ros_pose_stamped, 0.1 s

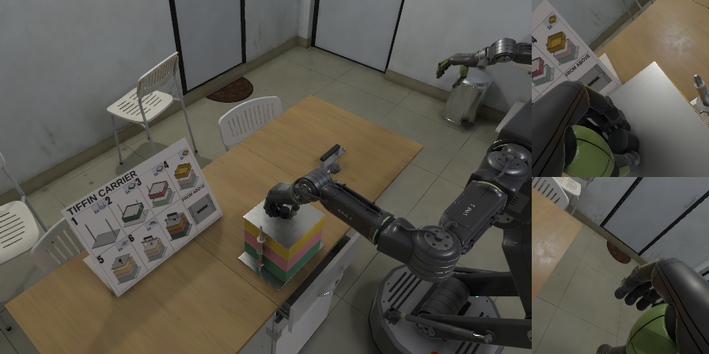R 422 -371 267, 21 -2 -98, 98 0 21, 55, tips 15 12 124, 21 81 126, 4 82 125, -13 82 121, -28 84 110. L 441 525 196, -1 -2 -100, -100 -1 1, 21, tips 16 -28 125, 21 -65 125, 4 -63 125, -12 -60 121, -28 -61 109. Base. Camera -43 1105 1058, 50 -52 -69, -71 -71 1
right_pose: {position: {x: 0.4217, y: -0.3711, z: 0.2672}, orientation: {x: 0.704, y: 0.702, z: 0.071, w: 0.082}}
right_gripper: {position: 0.0548}
right_thumb: {thumb_x: 0.0148, thumb_y: 0.0117, thumb_z: 0.1242}
right_index: {index_x: 0.0208, index_y: 0.0813, index_z: 0.1255}
right_middle: {middle_x: 0.0041, middle_y: 0.0817, middle_z: 0.1250}
right_ring: {ring_x: -0.0126, ring_y: 0.0823, ring_z: 0.1214}
right_little: {little_x: -0.0279, little_y: 0.0841, little_z: 0.1097}
left_pose: {position: {x: 0.4406, y: 0.5255, z: 0.1958}, orientation: {x: 0.711, y: -0.703, z: 0.003, w: 0.009}}
left_gripper: {position: 0.0205}
left_thumb: {thumb_x: 0.0160, thumb_y: -0.0284, thumb_z: 0.1246}
left_index: {index_x: 0.0211, index_y: -0.0646, index_z: 0.1254}
left_middle: {middle_x: 0.0035, middle_y: -0.0632, middle_z: 0.1252}
left_ring: {ring_x: -0.0121, ring_y: -0.0596, ring_z: 0.1211}
left_little: {little_x: -0.0278, little_y: -0.0612, little_z: 0.1091}
base: {forward: 0.0000, left: 0.0000, turn_left: 0.000}

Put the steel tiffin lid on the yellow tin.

right_pose: {position: {x: 0.4219, y: -0.3710, z: 0.2672}, orientation: {x: 0.704, y: 0.702, z: 0.071, w: 0.081}}
right_gripper: {position: 0.0550}
right_thumb: {thumb_x: 0.0148, thumb_y: 0.0118, thumb_z: 0.1242}
right_index: {index_x: 0.0208, index_y: 0.0815, index_z: 0.1256}
right_middle: {middle_x: 0.0041, middle_y: 0.0812, middle_z: 0.1252}
right_ring: {ring_x: -0.0126, ring_y: 0.0825, ring_z: 0.1214}
right_little: {little_x: -0.0280, little_y: 0.0843, little_z: 0.1096}
left_pose: {position: {x: 0.4388, y: 0.5235, z: 0.1949}, orientation: {x: 0.717, y: -0.697, z: 0.003, w: 0.010}}
left_gripper: {position: 0.0055}
left_thumb: {thumb_x: 0.0152, thumb_y: -0.0403, thumb_z: 0.1215}
left_index: {index_x: 0.0206, index_y: -0.0578, index_z: 0.1235}
left_middle: {middle_x: 0.0039, middle_y: -0.0591, middle_z: 0.1239}
left_ring: {ring_x: -0.0121, ring_y: -0.0595, ring_z: 0.1212}
left_little: {little_x: -0.0277, little_y: -0.0617, little_z: 0.1091}
